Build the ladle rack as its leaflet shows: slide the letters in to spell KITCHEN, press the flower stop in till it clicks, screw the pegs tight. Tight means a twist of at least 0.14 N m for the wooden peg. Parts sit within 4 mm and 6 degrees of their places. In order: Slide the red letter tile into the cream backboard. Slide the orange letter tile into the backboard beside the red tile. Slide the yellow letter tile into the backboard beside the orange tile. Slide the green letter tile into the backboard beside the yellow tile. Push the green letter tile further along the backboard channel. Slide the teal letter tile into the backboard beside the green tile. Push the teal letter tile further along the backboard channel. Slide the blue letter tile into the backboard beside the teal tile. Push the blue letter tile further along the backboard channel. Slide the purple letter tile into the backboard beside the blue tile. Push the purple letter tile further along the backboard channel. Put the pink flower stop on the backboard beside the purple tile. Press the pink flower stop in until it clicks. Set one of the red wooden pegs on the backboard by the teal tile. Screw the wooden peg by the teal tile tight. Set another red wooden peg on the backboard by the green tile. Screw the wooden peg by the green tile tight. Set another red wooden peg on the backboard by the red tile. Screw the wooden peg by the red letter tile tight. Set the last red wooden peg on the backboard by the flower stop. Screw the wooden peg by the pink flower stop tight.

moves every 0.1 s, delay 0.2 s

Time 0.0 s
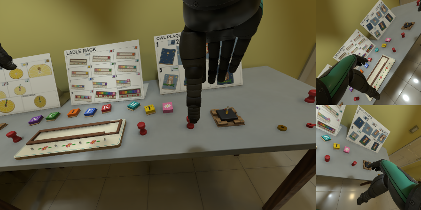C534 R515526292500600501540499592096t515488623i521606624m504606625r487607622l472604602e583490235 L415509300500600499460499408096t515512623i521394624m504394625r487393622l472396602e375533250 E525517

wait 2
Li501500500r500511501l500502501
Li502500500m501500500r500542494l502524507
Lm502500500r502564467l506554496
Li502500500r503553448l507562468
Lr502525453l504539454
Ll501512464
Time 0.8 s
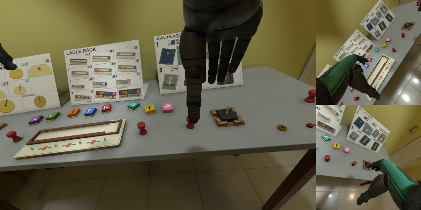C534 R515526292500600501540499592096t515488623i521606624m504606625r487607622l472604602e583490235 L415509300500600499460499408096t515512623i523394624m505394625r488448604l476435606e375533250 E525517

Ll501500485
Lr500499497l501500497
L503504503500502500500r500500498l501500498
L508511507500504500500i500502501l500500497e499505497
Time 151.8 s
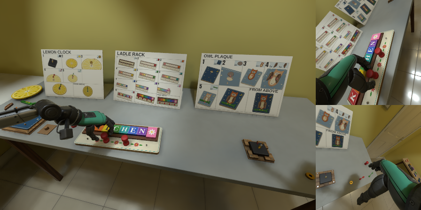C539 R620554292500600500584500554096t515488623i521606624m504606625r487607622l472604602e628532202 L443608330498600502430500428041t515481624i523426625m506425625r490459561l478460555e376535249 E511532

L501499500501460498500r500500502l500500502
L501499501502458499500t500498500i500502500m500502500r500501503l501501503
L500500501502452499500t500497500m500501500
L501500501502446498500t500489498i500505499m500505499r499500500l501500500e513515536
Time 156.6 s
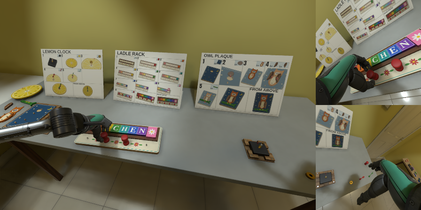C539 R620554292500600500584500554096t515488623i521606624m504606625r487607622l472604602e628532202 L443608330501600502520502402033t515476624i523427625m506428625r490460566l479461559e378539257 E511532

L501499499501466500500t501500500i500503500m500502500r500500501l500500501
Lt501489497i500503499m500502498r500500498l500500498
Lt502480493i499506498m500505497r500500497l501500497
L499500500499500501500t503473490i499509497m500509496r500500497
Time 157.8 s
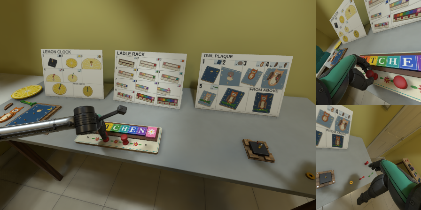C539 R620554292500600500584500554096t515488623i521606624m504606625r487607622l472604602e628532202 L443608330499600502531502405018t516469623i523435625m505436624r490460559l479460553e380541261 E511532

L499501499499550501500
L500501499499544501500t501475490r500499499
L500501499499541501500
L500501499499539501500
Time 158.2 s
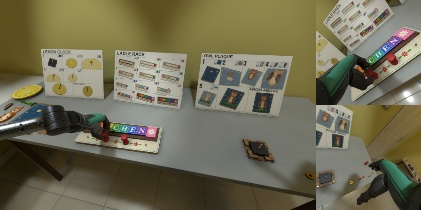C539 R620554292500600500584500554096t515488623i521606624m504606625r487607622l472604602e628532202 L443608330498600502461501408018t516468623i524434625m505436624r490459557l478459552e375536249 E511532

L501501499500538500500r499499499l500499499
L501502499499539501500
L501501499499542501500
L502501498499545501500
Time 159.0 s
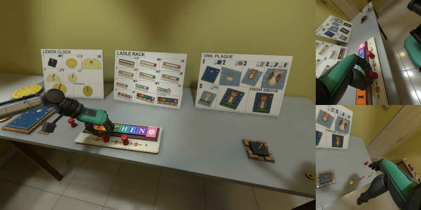C539 R620554292500600500584500554096t515488623i521606624m504606625r487607622l472604602e628532202 L442608330499600504400499507018t515469624i524435624m505436623r490458556l478458551e381540262 E511532

L503501498498539501500t500490497i499504499m500504499
L502501498499514501500t500499500i500499500m500499500r500501500
L500501499500483501500t500501500i500498500m499498500r500501500
L499501499500458500500i500498500m500497500
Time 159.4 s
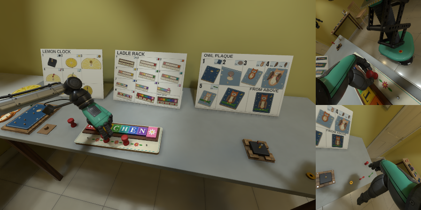C539 R620554292500600500584500554096t515488623i521606624m504606625r487607622l472604602e628532202 L443607330500600503418498558020t515471624i523435625m505436624r490457556l478458551e387543274 E511532

L498501499501445498500t500501499i500497500m500497500
L499499500501442498500t500504499i500495500m500495500l500500501
L499499500501446498500t500509500i500491500m501491501r500502503l500501501
L499499500501451498500t500508501i500492501r500501506l501502505
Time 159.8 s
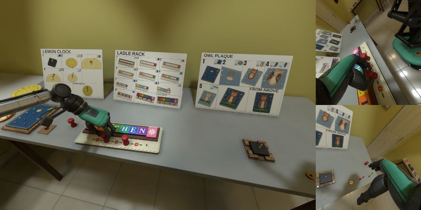C539 R620554292500600500584500554096t515488623i521606624m504606625r487607622l472604602e628532202 L443608330498600503400498494026t515473623i524431625m505432624r490458556l478458551e379540260 E511532

L500500500502454498500i500497501m501496501r500501505l501502506
L500499500502458498500l501501504
L501499499502461498500i500502500r500500502
L501499499501462498500r500500502l500500502
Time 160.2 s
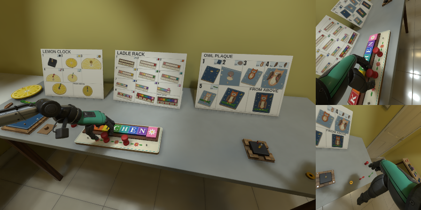C539 R620554292500600500584500554096t515488623i521606624m504606625r487607622l472604602e628532202 L442608330498600502424500434041t515481624i524425626m506425625r490460562l478460556e376536250 E511532

L501499500501461499500r500500502
L501499501501459499500r500500502
L501499501502456498500t500496500i500504500m500504501r500500503l501501502
L500499501502450498500t500494499i500503499m500502500r500500502
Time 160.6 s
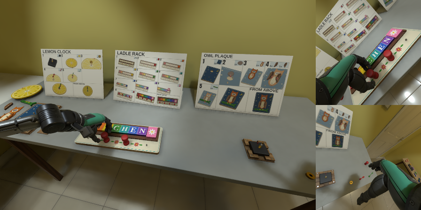C539 R620554292500600500584500554096t515488623i521606624m504606625r487607622l472604602e628532202 L443608330499600502470501405040t515481624i524425625m506425625r490460564l478460558e376536249 E511532

L501499500501444498500t500499500i500501500m500501500e515515540
L502500500501441498500t500496500i500505500m500504500
L501499501501450500500t500492500i500510500m500510500
L501500499500471501500t500492500i500509500m500509500
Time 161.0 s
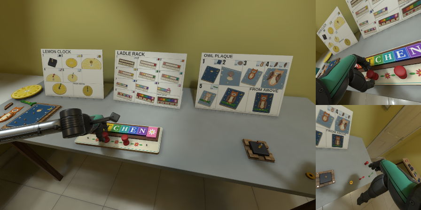C539 R620554292500600500584500554096t515488623i521606624m504606625r487607622l472604602e628532202 L443608330501600503544503410034t515477624i524428625m506428625r490460566l479461560e381541263 E511532

Lt501491498i500503499m500503498r500500499l500500499
Lt503481494i499504498m500504497r500500497l500500497
Lt504473490i498509496m500508496l501500497
Lt503476491i498511496m500509496r500500497
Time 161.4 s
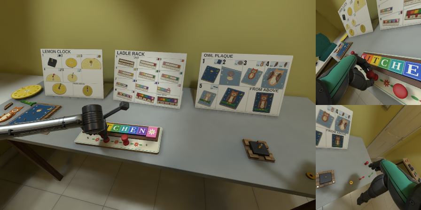C539 R620554292500600500584500554096t515488623i521606624m504606625r487607622l472604602e628532202 L443608330499600504565503424021t515471624i524435625m506435624r490460565l479461559e385544270 E511532

Lt503475491i498516495m499512496r500500497l501499497
L499500500499507500500
L499500500499528501500r500500497
L499500500499547502500r500499497l500500498
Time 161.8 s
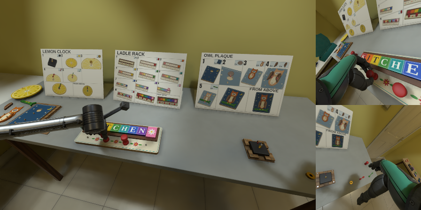C539 R620554292500600500584500554096t515488623i521606624m504606625r487607622l472604602e628532202 L443608330499600503562503422018t514470624i524436625m505437624r490460561l479460555e384543269 E511532

L499501499499557502500
L499501499499558502500r500499497l500500498
L500501499499552501500
L500501499499545501500
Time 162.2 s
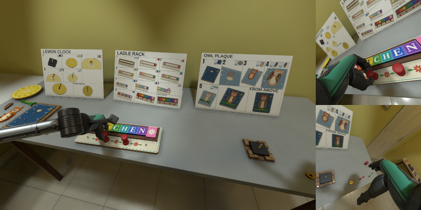C539 R620554292500600500584500554096t515488623i521606624m504606625r487607622l472604602e628532202 L443608330498600502495502400018t515470624i524436625m505437624r490459558l479460553e377538253 E511532

L500501499499541501500t502475490m501510496r500499499l500499499
L500501499499539501500
L500501499499538501500
L501501499499539501500r499499499l500499499
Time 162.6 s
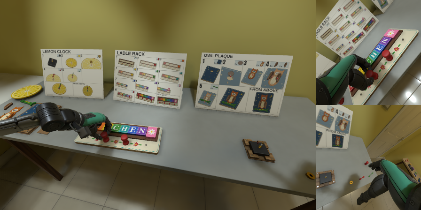C539 R620554292500600500584500554096t515488623i521606624m504606625r487607622l472604602e628532202 L443608330498600502439501420018t515470624i524436625m506437624r490458556l479459551e375535248 E511532

L501501499499542501500
L502501498499544501500
L502501498498549501500
L502501498498555502500e517510539
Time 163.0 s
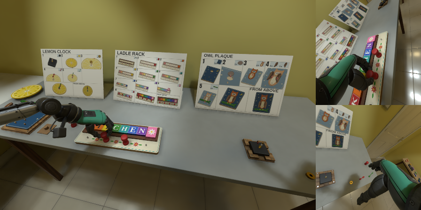C539 R620554292500600500584500554096t515488623i521606624m504606625r487607622l472604602e628532202 L443608330498600504406500466018t515470624i524436625m506437624r490457556l478458551e377538254 E511532

L502501499498558502500
L503501498498559502500t502475491i498512496m500509496
L502501498498544502500t501487496i499506498m500504498
L502501499499519501500t500499500i500499500m500499500
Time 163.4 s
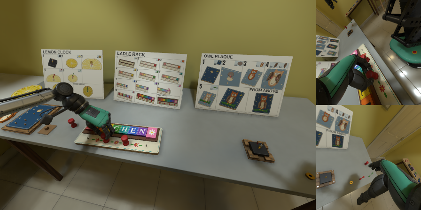C539 R620554292500600500584500554096t515488623i521606624m504606625r487607622l472604602e628532202 L443608330500600504410498543018t514471624i524437624m506438624r490457556l478458551e385543270 E511532

L500501500500488501500t500501500i500499500
L499501500500462500500i500498500m500498500
L498501499501447499500t500501499i500498500m500497500
L498500500501442498500t500502499i500497500m500496500
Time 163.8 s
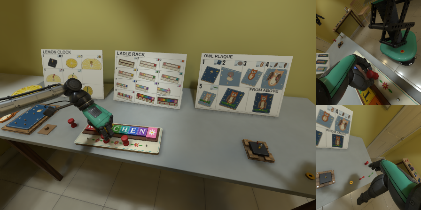C539 R620554292500600500584500554096t515488623i521606624m504606625r487607622l472604602e628532202 L443609330499600503407498538023t514473624i524435625m506436624r490457556l478458551e384543270 E511532

L498499500501445498500t501509500i499491500m500490501r500502503l500501501
L499499500501450498500t501508501i499490501r500502506l501502505
L500499500502454498500t501505501i499494501m500494501r500501505l500501504
L500499499502458498500i500499501r500500503l501501506
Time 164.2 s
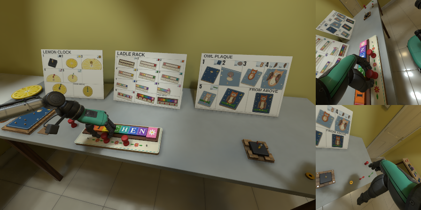C539 R620554292500600500584500554096t515488623i521606624m504606625r487607622l472604602e628532202 L443609330498600502407499463038t515480624i524427625m506427624r490459558l478460552e377538255 E511532

L500498499501461498500i500502500r500500502
L500499500501462498500r500500502l501501504
L501499501501461499500r500500502l500500502
L501500500501459499500r500500502
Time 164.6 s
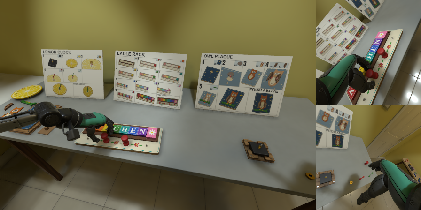C539 R620554292500600500584500554096t515488623i521606624m504606625r487607622l472604602e628532202 L443609330499600502442501419040t515481624i524426626m506426625r490459562l479461558e375535249 E511532

L501499500502457499500t500497500i500503500m500502501r500501503l500500501
L500499501502451498500t500496499m500501500
L500499501501445498500t501488498i500506499m500505499r500500499l501500498e514517537
L501500501501442498500t500496500i500504500m500504500r500500501l501500500
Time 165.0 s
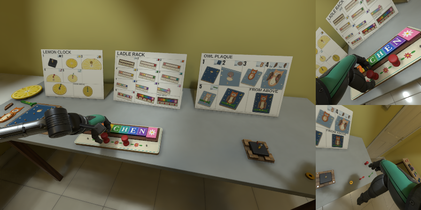C539 R620554292500600500584500554096t515488623i521606624m504606625r487607622l472604602e628532202 L443609330500600503500503400036t515479624i524428625m506427625r490460566l478461559e377538253 E511532

L501499501501446499500t500493501i500509500m500509500e524516547
L501500499500466500500t501499500i500501500m500501500r500500501l500500501
Lt501488497i499504498m500504498r500499498l500500498
L499500499t503478492i499507497m499506496r500500497
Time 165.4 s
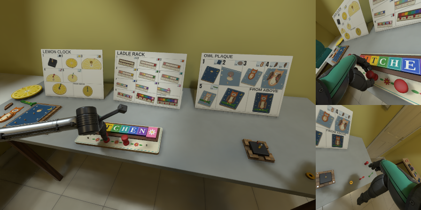C539 R620554292500600500584500554096t515488623i521606624m504606625r487607622l472604602e628532202 L443608330500600504563503423024t515474625i524435625m506434625r490460566l479461559e384544269 E511532

Lt503475491i499510497m499509496r500500497l501500497
Lt503475491i498514496m500510497r500500497l501499497
Li498515496m500510497r500500497
L500500500500503500500t502476491m500510497r500500497l500500498
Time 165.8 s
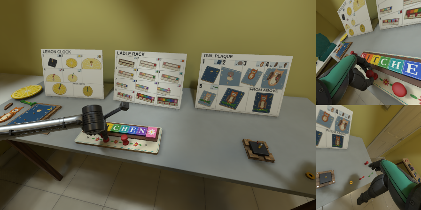C539 R620554292500600500584500554096t515488623i521606624m504606625r487607622l472604602e628532202 L443608330499600503564503424019t516469623i524434625m506435623r490460563l479461556e385544270 E511532

L499500500499523501500i498515496r500500497l500500498
L499500500499545502500l500500498
L499500500499557502500t503475491r500499497l500499498
L499501499499558502500
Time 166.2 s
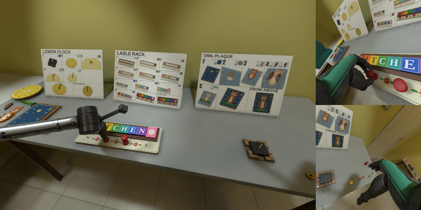C539 R620554292500600500584500554096t515488623i521606624m504606625r487607622l472604602e628532202 L443608330499600502539503408019t515470623i524436625m506436623r490460559l479460553e380541262 E511532

L499501499499552502500
L500501499499546501500i498515495r500499499l500499499
L500501499499542501500
L500501499499540501500
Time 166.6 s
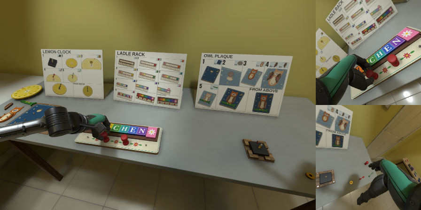C539 R620554292500600500584500554096t515488623i521606624m504606625r487607622l472604602e628532202 L443608330498600502466501406019t515469623i524435625m506436624r490459557l478459552e376536249 E511532

L500501499499538501500r500499499
L501501500499538501500
L501501499499541501500
L502501499499544501500
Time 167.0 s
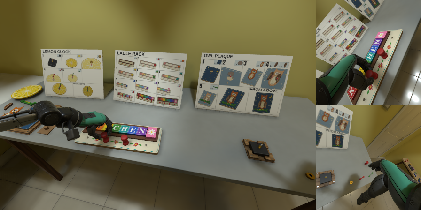C539 R620554292500600500584500554096t515488623i521606624m504606625r487607622l472604602e628532202 L443608330498600503422500437018t515469624i525436625m506436624r490458556l478458551e376536250 E511532

L502501499498548501500
L502501499498553501500e516510538
L503501498498558502500
L503501498498560502500
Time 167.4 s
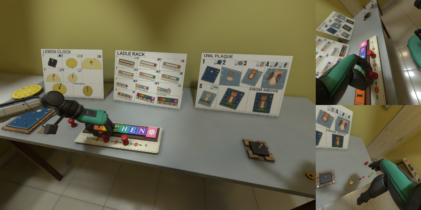C539 R620554292500600500584500554096t515488623i521606624m504606625r487607622l472604602e628532202 L443608330499600503400499499018t515470624i524437625m506437623r490458556l478458551e380540261 E511532

L503501498498548502500t502485496i498507498m500505499
Lt500498500i500501500m500501500
L501501499500495501500t499500500i500499500m500498500
L500501499500467500500t499500499i500498500m500497500
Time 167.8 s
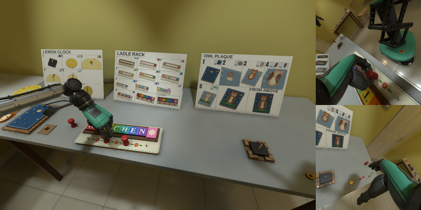C539 R620554292500600500584500554096t515488623i521606624m504606625r487607622l472604602e628532202 L443608330500600503419498558020t515472624i524437625m506437623r490458556l478458551e388543274 E511532

L499501500501449499500t500500499i500497500m500497500
L498500500501442498500t501501499i500497500m500497500
L499499500501444498500t501508500i500491500m500492501r500502502l500501502
L499498500501449498500i499492500r500502506l500501503
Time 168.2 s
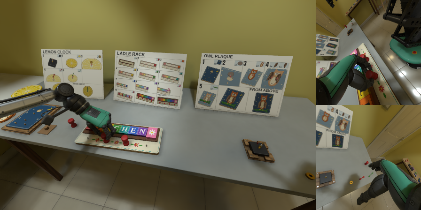C539 R620554292500600500584500554096t515488623i521606624m504606625r487607622l472604602e628532202 L443609330498600503400498502025t515473624i525433625m506434623r490458556l478458551e380540262 E511532

L499499499501453498500m501494501
L500499500501457498500t500502500l501501505
L500499499502460498500m501499501r500500502l501501504
L500499500502462498500m500499501r500500502l501501504
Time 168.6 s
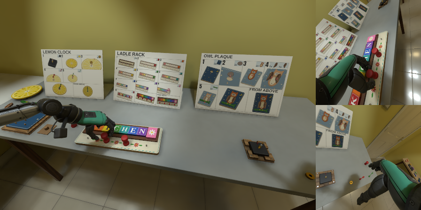C539 R620554292500600500584500554096t515488623i521606624m504606625r487607622l472604602e628532202 L443609330498600502421500439040t515481624i524425625m506427624r490460562l478460555e376536251 E511532

L501500500501461499500r500500502
L501500500501460499500r500500502
L501499501502458499500t500498501i500501501m500502500r500500502l500500501
L500499501502452498500t500498500i500500501
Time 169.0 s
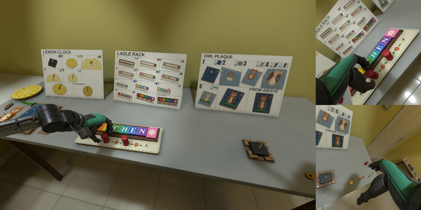C539 R620554292500600500584500554096t515488623i521606624m504606625r487607622l472604602e628532202 L443609330499600502464501407040t515481624i524425625m506426625r490460564l479461559e376536249 E511532

L500499501501446498500t501490499i500504500m500505499r500500499l500500499e512514535
L500499500501442498500t500497500i500504500m500504500r500500501l500500501
L501498501501444499500t500493500i500510499m500509500
L501500499500462500500t500501500i500507500m500504500l500500501
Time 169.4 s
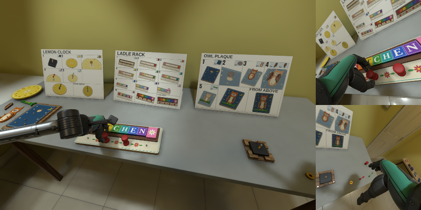C539 R620554292500600500584500554096t515488623i521606624m504606625r487607622l472604602e628532202 L443608330500600503535503407031t515475624i524428626m506430625r490460565l479461559e380540261 E511532

L500500499500483501500t501489498i499505499m500504499r500500499l500500499
L499500499t502480494i499507498m500506497r500500497l501500497
Lt503472490i499510496m499510495
Lt502476491r500500497l501500497
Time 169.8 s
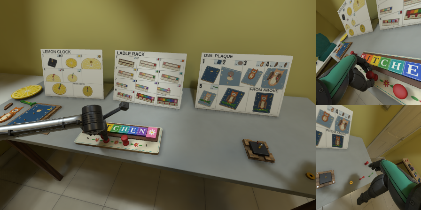C539 R620554292500600500584500554096t515488623i521606624m504606625r487607622l472604602e628532202 L443608330499600504565503424021t515471624i523435625m506435624r490460565l479461559e385544269 E511532

Lt502475491i498514495m499512495r500500497
Ll500500498
L500499500499509500500m500511496r500500497l500500498
L500500500499530501500i498514496l500500498
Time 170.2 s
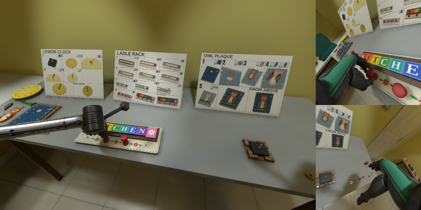C539 R620554292500600500584500554096t515488623i521606624m504606625r487607622l472604602e628532202 L443608330499600503565503424019t515470623i524435625m505437624r491460561l479461556e385544270 E511532

L499500500499549502500r500500497l500499498
L499500499499558502500
L500500499499557502500r499499498l500499498
L500500499499551501500
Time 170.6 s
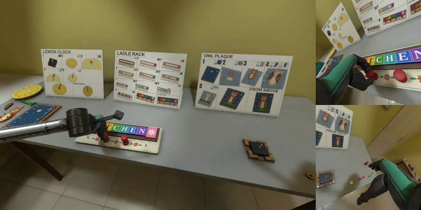C539 R620554292500600500584500554096t515488623i521606624m504606625r487607622l472604602e628532202 L443608330499600502513502401018t516469623i524435625m505437624r491460558l479460553e378539257 E511532

L500501499499544501500
L501500499500541501500r500499499l500499499
L501500499500539501500
L501500499499538500500
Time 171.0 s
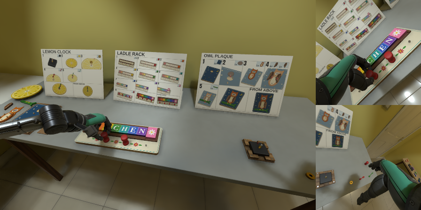C539 R620554292500600500584500554096t515488623i521606624m504606625r487607622l472604602e628532202 L443608330498600502449501414018t516469623i524435625m505437624r490459557l478459552e375536249 E511532

L501501500499539501500r500498499
L501501500499542501500
L502500499499545501500
L502501499499550502500
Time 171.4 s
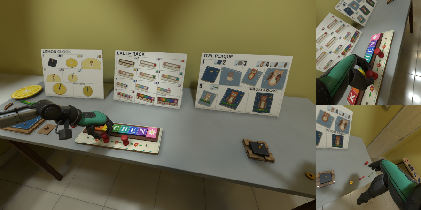C539 R620554292500600500584500554096t515488623i521606624m504606625r487607622l472604602e628532202 L443608330499600503412500453018t516470623i524436625m505437624r490458556l478458551e376537252 E511532

L503501499499555502500e517509539
L503501499499559502500
L503501499499559502500t501476491i498511496m500508497
L503501499499541502500t500489497i499505499m500504499
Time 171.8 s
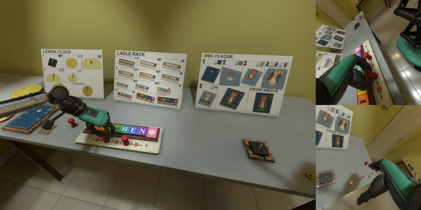C539 R620554292500600500584500554096t515488623i521606624m504606625r487607622l472604602e628532202 L443608330499600504403499526018t516470624i524436625m505438624r490457556l478458551e383541267 E511532

L502500499499516502500t499500500i500499500m500499500
L499500499500486501500t500501500
L498501500500461500500t500501500i500498500m500498500
L497500500501446499500t500501500i500498500m500497500
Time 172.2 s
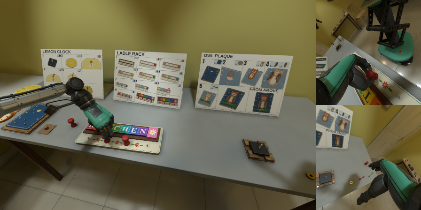C539 R620554292500600500584500554096t515488623i521606624m504606625r487607622l472604602e628532202 L444608330499600503414498551022t515473624i524435625m505437624r490457556l478458551e386542273 E511532

L497500500501442499500t500503500i500496500m500496500
L498499500501445498500t500508500i500491500m501491501r500502504l500501501
L498499500502450498500i499491500m501490501r500501504l500502505
L499500500502454498500t500505500i499494500m501494501r500502507l500501504
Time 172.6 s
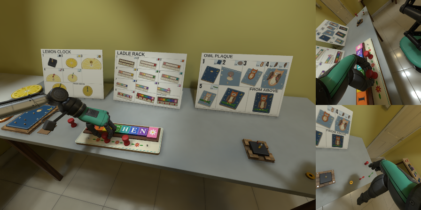C539 R620554292500600500584500554096t515488623i521606624m504606625r487607622l472604602e628532202 L443609330498600502403499478030t515476624i524430625m505431624r490458556l478459551e378539257 E511532

L499499500502458499500i500499500l500501503
L500499499501461499500i500502500m500501500r500500504l501501503
L500499500501462498500r500500502
L500499500501461498500r500500502l501501503
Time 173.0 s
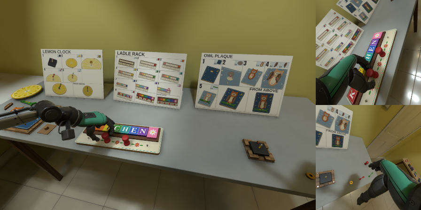C539 R620554292500600500584500554096t515488623i521606624m504606625r487607622l472604602e628532202 L443609330498600502433500426041t515481624i524425625m506425625r490460563l478461556e376536249 E511532

L500499500502459499500r500500502
L501499501502456499500t500497500i500503500m500503500r500500502l500500502
L500499501502450498500t500495500i500501500m500502500r500500501l500499501
L500499501501445498500t500500501i500499500m501500500e514514538
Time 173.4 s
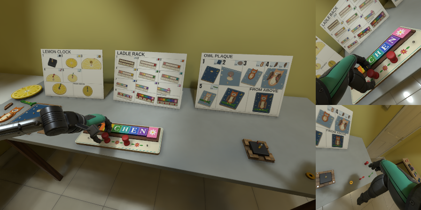C539 R620554292500600500584500554096t515488623i521606624m504606625r487607622l472604602e628532202 L443609330499600502484502401039t515480624i523426625m506426625r490459566l479462559e376537251 E511532

L501499500501442498500t500496500i500504500m500504500
L501499501501448500500t500492500i500510500m500510500
L501500499500469500500t500489500i500511500m500512500
Lt500496499i500499500m500500499
